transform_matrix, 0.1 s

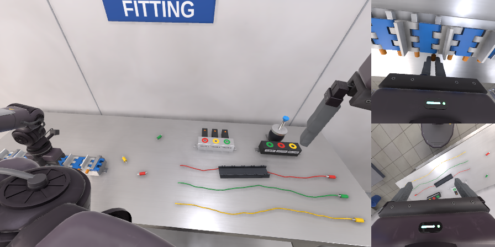R 357 -68 495, 0 0 -100, -9 100 0, 110. L 101 698 56, -12 -7 -99, 50 -87 1, 10. Base. Camera 121 51 670, 60 41 -69, 57 -82 0
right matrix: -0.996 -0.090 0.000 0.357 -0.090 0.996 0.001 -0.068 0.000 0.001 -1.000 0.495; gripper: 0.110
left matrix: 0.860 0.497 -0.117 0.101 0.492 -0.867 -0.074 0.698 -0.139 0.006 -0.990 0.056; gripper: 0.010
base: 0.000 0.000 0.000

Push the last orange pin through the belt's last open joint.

left matrix: 0.860 0.497 -0.117 0.106 0.492 -0.868 -0.074 0.700 -0.138 0.006 -0.990 0.056; gripper: 0.000
